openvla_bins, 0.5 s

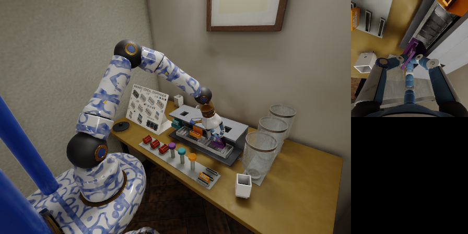R 203 99 860, 35 75 55, 62 -63 47, 3, tips 0 -13 147, 7 4 145, -6 4 146. Base. Camera 716, -8 -85 -52

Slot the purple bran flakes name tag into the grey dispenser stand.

129 125 133 127 128 128 0 128 128 128 128 128 128 128 128 128 128 128 128
